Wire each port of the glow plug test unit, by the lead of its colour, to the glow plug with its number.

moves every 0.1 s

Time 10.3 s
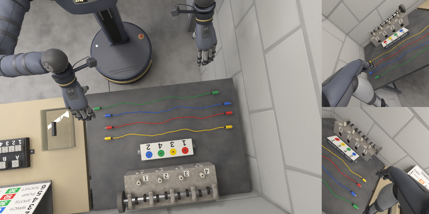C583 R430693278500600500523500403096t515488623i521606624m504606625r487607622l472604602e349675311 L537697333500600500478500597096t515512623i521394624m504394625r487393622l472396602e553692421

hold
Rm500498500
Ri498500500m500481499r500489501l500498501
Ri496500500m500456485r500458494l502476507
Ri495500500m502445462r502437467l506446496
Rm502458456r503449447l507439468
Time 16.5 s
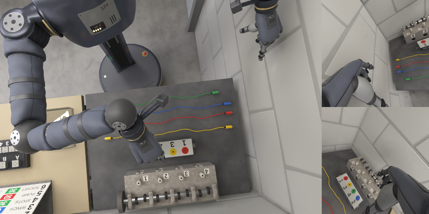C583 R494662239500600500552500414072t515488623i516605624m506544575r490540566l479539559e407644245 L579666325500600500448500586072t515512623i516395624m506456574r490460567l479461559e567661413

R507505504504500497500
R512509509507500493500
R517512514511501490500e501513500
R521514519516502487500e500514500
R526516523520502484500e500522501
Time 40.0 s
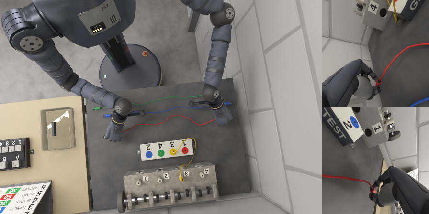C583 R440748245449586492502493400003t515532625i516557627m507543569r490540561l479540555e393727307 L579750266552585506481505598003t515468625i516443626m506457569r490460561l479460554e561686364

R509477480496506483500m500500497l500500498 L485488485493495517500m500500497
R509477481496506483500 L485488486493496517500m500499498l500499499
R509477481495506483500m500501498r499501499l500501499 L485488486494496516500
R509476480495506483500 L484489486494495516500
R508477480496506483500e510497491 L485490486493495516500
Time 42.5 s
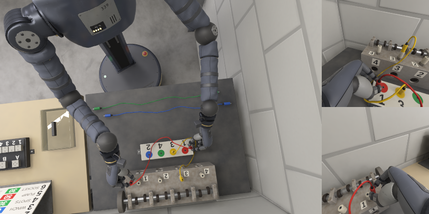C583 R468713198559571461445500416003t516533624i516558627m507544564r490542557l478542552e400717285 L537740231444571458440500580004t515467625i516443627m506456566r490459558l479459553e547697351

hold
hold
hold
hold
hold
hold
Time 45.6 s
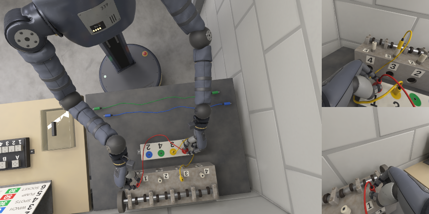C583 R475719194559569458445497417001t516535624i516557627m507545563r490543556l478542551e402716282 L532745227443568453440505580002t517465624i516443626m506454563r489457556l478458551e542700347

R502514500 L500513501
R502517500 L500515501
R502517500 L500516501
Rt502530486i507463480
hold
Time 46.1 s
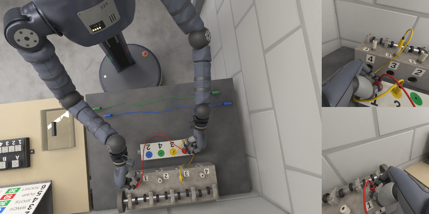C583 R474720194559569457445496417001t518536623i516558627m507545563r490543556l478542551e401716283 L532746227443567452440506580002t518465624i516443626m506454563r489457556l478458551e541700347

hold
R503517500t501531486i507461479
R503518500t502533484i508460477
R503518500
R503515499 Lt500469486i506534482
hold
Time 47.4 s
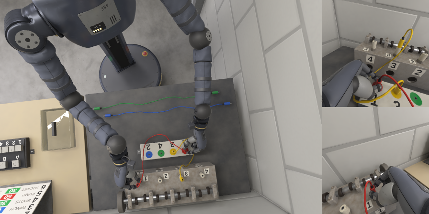C583 R475720194558570459445497417001t517535624i516558627m507545563r490543556l478542551e402716282 L532746227443568454440504580002t516465624i516443626m506454563r489457556l478458551e541701347

L500498500t501472488i506531485
Rt503527488i507467483m500501499r499501499 L500498500t500479492i504523490r500500499
Rt502519493i505474489m500501498r499501498l500501499 Lt499485495i503518494
Ri505475490m500501499l500500499
Rt502517494i504479492r500500499 Lt500488496i502514495
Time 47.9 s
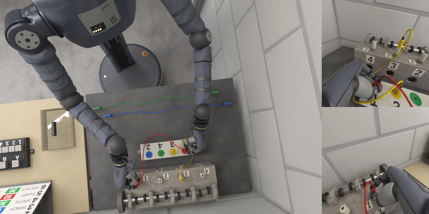C583 R475720193558571459445497417003t516534624i516558627m507546562r490544555l478542550e402716282 L532746226443568454440504580003t515466624i516443627m506455563r490457556l478458551e542700347

R500498501500498500500t500506498i501493498m500500501r500500501l500500501 L500499501500499500500t500496499i500505499
R500498500500497500500t500499500i499501500 L499499501500498500500t501500500i500499500
R500498500499497500500t500498500i498502500 L499499501500497500500t501501500i500498500
R498498501500497500500t501497500i499503500 L500498502499497500500t501503499i500497499
R492492505t501497499i499503499 L506492506499498500500t500504499i499496499
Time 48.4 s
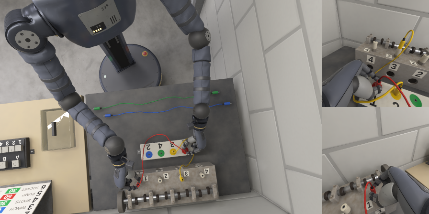C583 R475719194560570462449497414007t516532624i516561627m507546563r490544556l478542551e400716282 L532745227445568452437504577007t515469624i516440627m506454563r490457556l478458550e541702348

R485484511500499501500t500489500i499512498m500500503r500498504l501498502e485500499 L514485513501499499500t500511500i499487499m500502504r500502503l501502502
R480479519501498505500t499489500i499513498m500498506r500499504l501496504e481499498 L520478520502501496500i500487499m500503505r500502506l501502505
R479477527502497509500t499493501i500510499m499498508r500499505l500499504e483498497 L523476524504503492500i500491499m500501505r500501505l501501504
R482484530503496513500i500503500m499500506r500500502l500499502e487497496 L523482524506504487500t500502500i500497500m500500506r501502504l500499504
R485495530505495517500m500500505r500498504l501500502e490496495 L520490522507505484500m500500506r501502504l501501504
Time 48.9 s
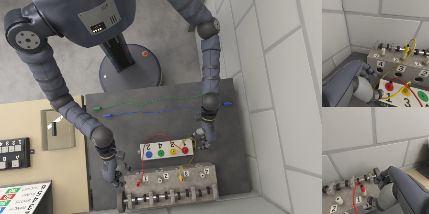C583 R464709205552578466453493412023t515521624i515573625m506544571r490542561l478540555e392715280 L542735237453577457439507579022t515479624i515427625m506457569r490459561l478460555e551697358

R487504528505495518500m500500502r500498504l501500502e492496496 L517496520507505484500m500500505l501501504
R489510527505494518500m500500502l501500502 L516500518507505484500r500500502
R490514526505494518500m500500502r500500502l500500502 L516502518508505483500r499499501
R490515526505495518500l500500502 L516502518507505483500m500500501r499499501l500500501
R490517525505495518500r500500501 L515503518507505483500r500499501
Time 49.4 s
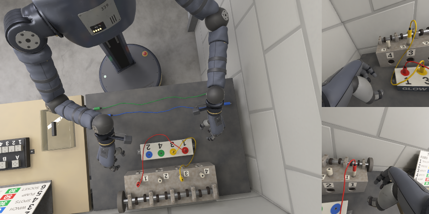C583 R457715220525594478466487407022t515521625i515573626m506544574r490540565l478539558e388714280 L552735249477593472451514586022t515479624i515427626m506457574r490460565l479461559e557691364

R490518525504494518500 L514504518507505483500r500500501e509490507
R490518525504494518500 L514505517508505483500
R490518524505495518500l501499501 L514505517508505484500
R490518524505495518500 L514505518507504484500
R491518525504494517500e505511515 L515505518507504483500
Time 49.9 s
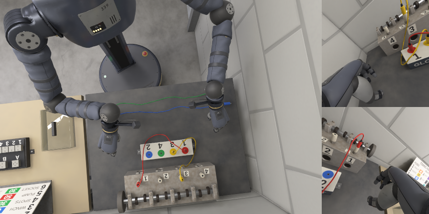C583 R450725234493599486481485403022t515521625i515573626m506544574r490540566l479539560e385714280 L562738259507599487463515592022t515479624i515427626m506457574r490460566l479461560e561687368

R491518525504495517500e516524537 L515506518507505483500
R490519526505495518500e520526547 L514506517507505483500
R490519526505495518500e515520543 L515506518508505483500
R490520526504495518500e509514537 L514507518508505484500
R489520526504495518500e504510533 L515508518507505484500
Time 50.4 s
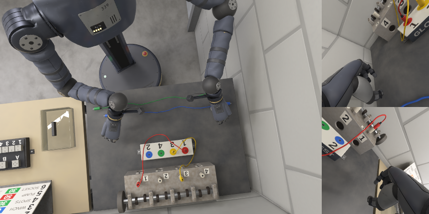C583 R443736249462592492495489401022t515521625i515573626m506544574r490540566l479539560e393725302 L571741270538593499477511597022t515479624i515427626m506457574r490460566l479461560e563685372

R489521527504494518500e501508530 L515509519507505483500
R488522529504494518500e498507529 L516511521507504483500
R488523530504495517500e495505528 L517514522507504484500
R488523529504496514500e492503524 L517518521507504486500
R489523525503496512500e490502519 L517521519505503488500
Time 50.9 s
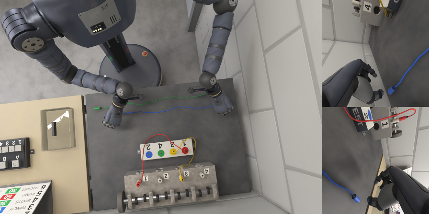C583 R435747265435576493508497400022t515521625i515573626m506544574r490540566l479539560e391729317 L581748281564577506487503599022t515479624i515427626m506457574r490460566l479461560e564685377

R492523517502497508500 L512523513503502492500
R496522509501499504500 L505522507502502496500
R498514503 L501514502501501498500
hold
hold
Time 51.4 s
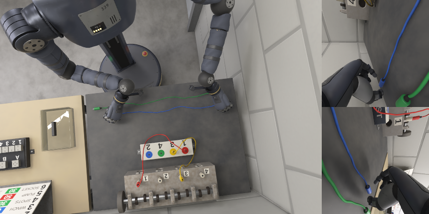C583 R433756270430571492511500401022t515521625i515573626m506544574r490540566l479539560e388729322 L585756285570571507490500600022t515479624i515427626m506457574r490460566l479461560e562689379

hold
hold
R500505500t500505500i500495500 L501504500t500496500i500505500
R500510500500501500500 L501509500501499500500t500495500i500506500
R500511500t500505500i500494500 L500511500i500506500
R500509500t500505500i500494500 L500509500t500496500i500506500
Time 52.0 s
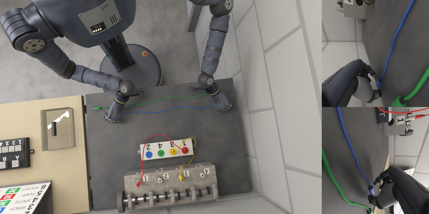C583 R433759270429571493509500400015t516526625i515568626m506544574r490540566l479539560e388729322 L585759285570571508489499599015t515475624i515432626m506457574r490460566l479461560e561690378

R500506500t499505500i500494500 L500505500t500496500i500506500
Rt500505500i500494500 Li500506500
Rt501505500i501493500 Lt500496500i501508499
Rt501505500i501492499 Lt500496500i501509499
Rt501505500i501490499 Lt500496500i501509499
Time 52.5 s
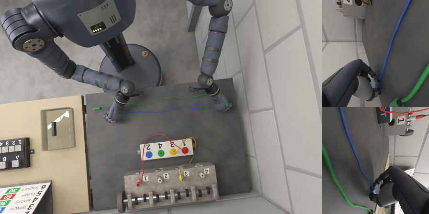C583 R433760269430571492510499400007t514532625i515564627m506544574r490540566l479539560e388729322 L585760285571570507489500599008t515470624i515438626m506457574r490460566l479461560e561691377

Rt501505500i502490499 Lt500496500i501508499
Rt501506500i502489499 Lt500496500i501509499
Rt501501500i502489499 Lt500499500i501505499
Rt501506498i502488496m500500499r500500499l500500499 Lt501495498i502510497m500500499r500500499l500500499
R499501501t502511496i503483494m500500497r500500497l500500498 L499501501500500501500t502489496i503515494m500500497r500500497l500500497
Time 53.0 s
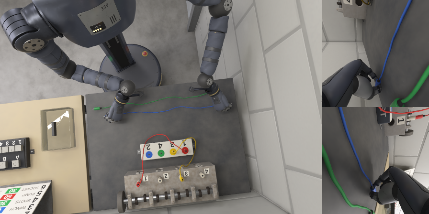C583 R433760269430571492510499400003t514535625i515561628m506544574r490540566l479539560e388729322 L585760285571570507489500599004t515468625i515441627m506457574r490460566l479461560e561691377

R501491498501501497500t502516494i504479492l501500497 L494491495499499504500t502486495i503518493l501500497
R505481495500502493500i503481493m500500497r500500497 L488480488497497507500i502516494m500500497r500500497e504491494
R509477489498502489500t501512496i502487496m500500497r500500497l501501497 L481474479495495511500t501484495m500500497r500500497l501499497
R512480485498503485500t501508498i501491497m500500497r500500497 L475477473494495514500t501490497i502510496m500500497
R513483484498504484500m500500497r500500497l500500498 L472478470493494515500t500493498i501507498m500500497r500500497
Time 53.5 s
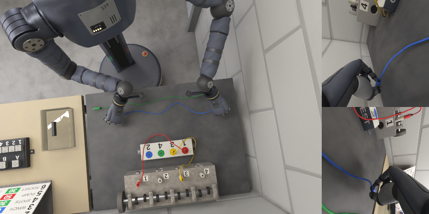C583 R437752265442581494506496400002t515535625i516559627m506544569r490540561l479540555e390729321 L577751277558581506483505598003t515468624i516443626m506457569r490460561l479460555e561688373

R513485484497505484500t501509497m500500497r500501497l500500498 L473477470492494515500m500500497r500499497l500500498
R513487484497504484500m500500497l500501498 L474477471492494516500m500500497r500499498l500499498
R512489485497504484500 L474477472492494516500m500499498
R512490485497504484500e504501497 L474477473493494515500r499498499e495498480
R512490485497504484500m500500499r500502499e504501496 L475477473493494515500
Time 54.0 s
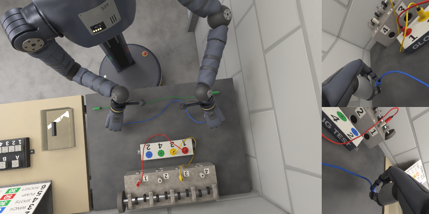C583 R445746257466594493496492400003t515534624i516559626m507544566r490541559l479540553e394729320 L562740262534594499470512595004t515468624i516443626m507456566r490459558l479459553e558689362

R511490485497504484500 L475477472492494515500
R511490485497504483500 L474478472492494515500
R512491485497504483500 L475478473492494515500
R512492486497504484500e500499494 L475478473492494515500
R512492486497504484500e494498487 L474478473492494516500
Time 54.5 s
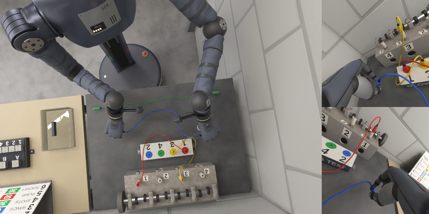C583 R453740248499599489485489402003t515534624i516559626m507544565r490542558l479540553e397729318 L546726244504599485454515588004t515468624i516443626m507455566r490458558l479459553e553690351

R511492485497504484500e492498485 L474478473492494516500
R511491485497504484500e493498486 L474479473493494515500
R512492485497504484500e492498487 L474479473493495515500
R512493485497504484500e491497487 L474479473492494515500
R513493485498504484500e491497487 L474480473492494515500
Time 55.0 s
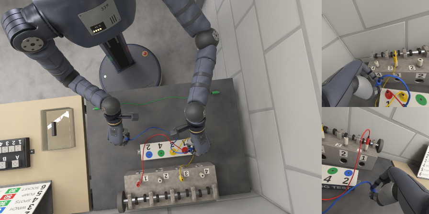C583 R460736240525595484475491404003t515534624i516559626m507544565r490542558l479540553e392728311 L532715230479594472442511581004t515468624i516443626m507455566r490458558l479459553e545690340

R513494485498504483500e491497488 L473482472492494515500
R513496485497504483500e491497489 L472485471492494515500
R513497484497504484500e493497491 L472490470493494514500t502492499
R514500484497504484500e499499496 L472497471493495512500
R516506483498503485500e501500498 L474505474494496510500t502492498
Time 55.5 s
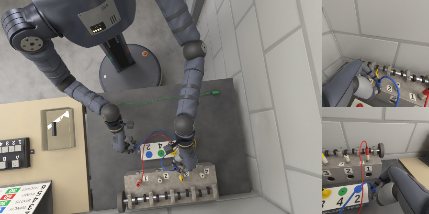C583 R470733230554580476464496407003t515534624i516559626m507544565r490542558l479540553e389726305 L514707211458578454430504572004t515468625i516442626m507455566r490458558l479459553e532691328

R516512484498503487500t501510497e499498493 L477511477496497509500t502490497i502510497m500500499
R514514487498502491500e501498494 L482512482497497507500t502489496i502511496m500500498r500499499l500500499
R512513491499501495500t502512497i502489497m500500499l500501499e505500499 L487512487497498504500t501493498i501508498
R507508496499501497500t501510497i501491497r499500499e505500501 L493508494t500493498i501509497
Rt501508498i502489497 L498503499m500500501
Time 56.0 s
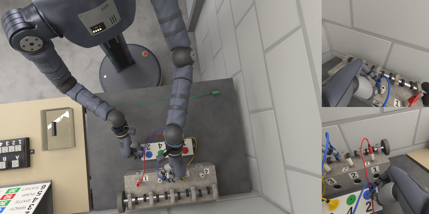C583 R477739224565571472461500408002t515535624i516560627m507544565r490542558l479541552e391726304 L505713202451571449427500569004t515468624i516442626m507455564r490457557l478459552e522692323

Lr500500501l501500501
Rl500500501
Rr500500501
hold
hold
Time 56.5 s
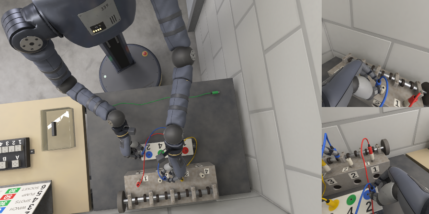C583 R477739224565570472461500408003t515534625i516559627m507544564r490542558l478541553e390726304 L505713202452571448427500569004t515468624i516443626m507455565r490457558l479459553e522692323

hold
hold
R505501498502500500500t501510497i501489496 L496501495501500500500t501491498i502510497e500492495
R510502495504500500500r500500499l501500499e508496487 L492502491r500500499l500500499e499486490
R513502493504500500500e507495482 L491503489501500500500m500500499e495486489
R512503493503500500500e507495484 L491504490501500501500e493489490
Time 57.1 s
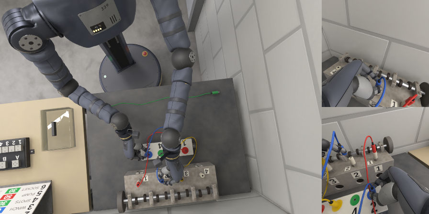C583 R482740222565572475460504408003t515534625i516559626m507544564r490542557l479541552e393725299 L502714198451571449427499569004t515468625i516443626m507455564r490457557l478459552e521687320

R509505496502500500500e506497491 L493505493e494492492
R505506498 L495505496e496495495
R503505499 L498505498e499496497
R501504500 L500505499e501497498
R500504500 L501505500e502497499
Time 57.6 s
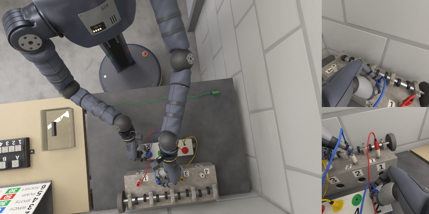C583 R484743221565572476460505408003t515534625i516559626m507544564r490542557l479541552e395724297 L500717196451571450427499569004t515468625i517443626m507455564r490457557l478459552e520684317

R500506500 L501506501e503498500
R500507501 L500506501e503498500
R500508501 L501508501e501499499
Rt501511497i502488496m500501499r500501499 L501507500t500489497i501512496m500500499r500500499
R500505500501500501500t501513496i502486496l500500499 Lt500487496i501514495l500499499
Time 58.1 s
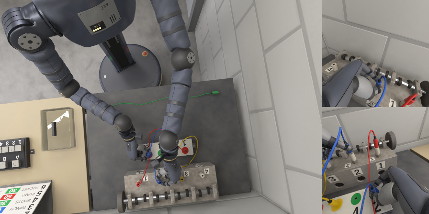C583 R484745221565572476460505408003t515534625i516558626m507545564r490543557l479541552e395724298 L501719197451571449427499569004t516468625i516444626m507455564r490457557l478459552e521683317

Rt501515496i502485495 L500506499t500485495i502515494
Rt501517495i503483494m500500499 Lt501483495i503517494
Rt501518494i503481493r500500499 Lt501482494i504518493
R501505500t502523491i504476490 Lt501477492i504522490
Rt503534484i506466482 Lt503467485i505533482
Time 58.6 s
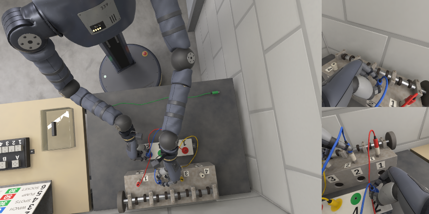C583 R484745221565572476460505408002t516535625i516558626m507545563r490543556l478541551e395724298 L501719197451571449427499569003t516468624i519444626m507455563r490457556l478458551e521683317

R501505500t504537481i507463479 L499505499t503464483i503535479e501498499
R501506500i507463479 L499506499t504463483i505536479e502497499
R501508500 L500508500e501498499
R501510500 L500511500t505463482i507536479e500499500
R501513501e497499497 L501515500
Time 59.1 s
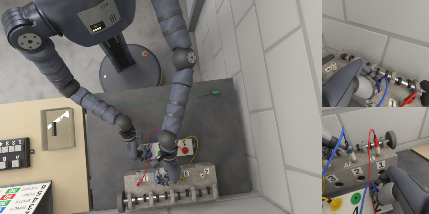C583 R484746221565572475460505408001t515536624i516559626m507545563r490543556l478541551e395724298 L500719197451570449427500569002t515467624i517444626m507455563r490457556l478458551e522681317

R501515501e496500497 L501518500502499500500e499501500
R501515500 L501520500e499500499
hold
hold
hold
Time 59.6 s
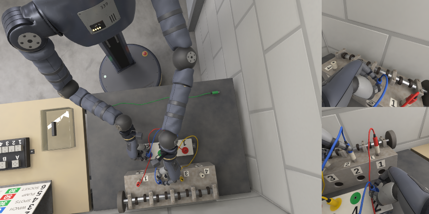C583 R484746221566571475460504408001t516536624i516559626m507545563r490543556l478541551e394724297 L500721197451570448427500568001t517466624i516443626m507455563r490457556l478458551e522681316

R501508500 L500507499e501497499
R501502500 L500501499e505491498
R500499500 L499498498e504491498
R499498501 L499497499e502493498
R499498501 L499497500
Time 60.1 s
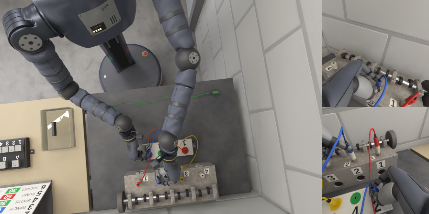C583 R484746221565572476460505408001t515536624i516559626m507545563r490543556l478541551e394724296 L500720196451571450427498568002t516466624i516444626m507455563r490457556l478458551e524677316

hold
L500497500
hold
Rt505536482 Lt504464483
R500499501500501500500t503525489i505473487m500500502r500499502l500500501 L500497500500502500500t503474489i505526487m500500502r500500502l500501501
R500499501500503500500t501503497i501495496m500499503r500499503l501498505 L500497499499503500500t501495498i501503497m500500504r500502506l501501503
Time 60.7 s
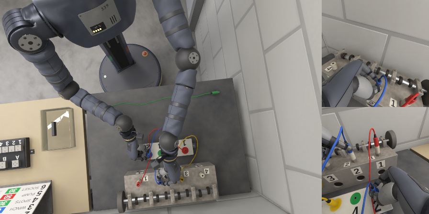C583 R484746221565573476460505409001t515536624i516559626m507545563r490543556l478541551e394724296 L500720196451572450427498569002t515466624i516444626m507455563r490457557l478458551e525677316

R500499501500504500500t500487500i499512499m500499509r500498508e502500500 L500497500499504500500t500511500i499486499m500501509r500502505l501503506
R498497502500503500500t500485500i499514499r500499505l501498507e499499497 L501496501t500513500i499483499r500502508l501502507
R493491504t501484501i499515500e493499498 L506491506500502499500t500514500i499482500
R487487506t500488500i499507500m499499503r500500502l500500503e488500500 L511485512t500506500i500493500m499500502r500500505
R483483509500500502500t500496500i500501500m499500502r500500502 L517480520501503499500m499500502r500500503l500500501
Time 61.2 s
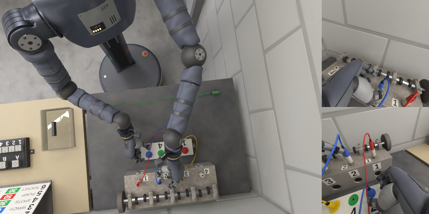C583 R481743222564572473456506410025t515519624i515574625m506544572r490541563l479539559e392723296 L503716199449572452430499572025t515480624i515425625m506456572r490460566l479461559e530675318

R481480512501499504500t500501500r500500502 L520479527501505498500i500502500r500500501
R478481517502497508500t500504500r500500502 L521480535501507497500t500499500r500500499e541490526
R477485520502495512500 L520481540501509495500e542487531
R479491520502495514500 L520485543502510493500e539487534
R481496519502495515500 L521489543502511491500e535486535
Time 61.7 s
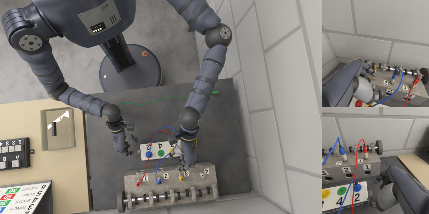C583 R468734233549584479462500408023t515521624i515574625m506544574r490541566l479539559e384722295 L515705221450578461442504582023t515479624i515426625m506457574r490460566l479461559e551670334

R483499517502495515500 L524495542503512489500
R484500516502495515500 L526502540503512487500
R485501516502495515500 L526508535503511486500
R484503516502495515500 L525512532503511486500
R484504516503495515500e494496493 L524514529502510486500
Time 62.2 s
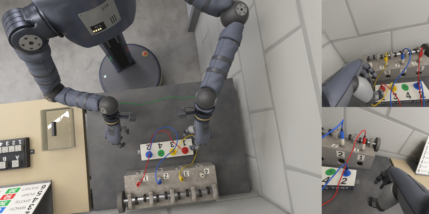C583 R458735242525596486472493404023t515521624i515574625m506544574r490541566l479539559e380721293 L530708242465590474463512592023t515479624i515426625m506457574r490460566l479461559e564664351

R485504516503495515500e495496493 L523517527502509485500
R485503515502495514500e496496495 L523518526502508484500
R485504515502496514500e497497496 L523517526502507483500
R485504516502496515500 L521517527503506483500
R485504516502495515500 L519517527503505483500
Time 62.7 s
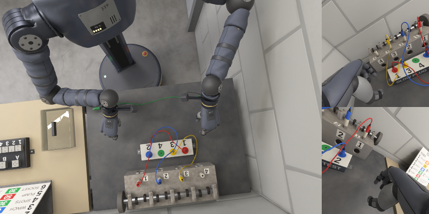C583 R449737250501600490482491402023t515521624i515574625m506544574r490541566l479539559e378719290 L542717255489598481479517596023t515479624i515426625m506457574r490460566l479461559e569662363

R485504515502495514500e499500501 L518517526503504483500e505497517
R486505515502495514500e506512524 L517517525503502483500
R486506516503495515500e512520542 L516516525504501483500
R484505518503495515500e512518544 L516516525504500483500
R484505517502495515500e508512538 L515516524504500482500
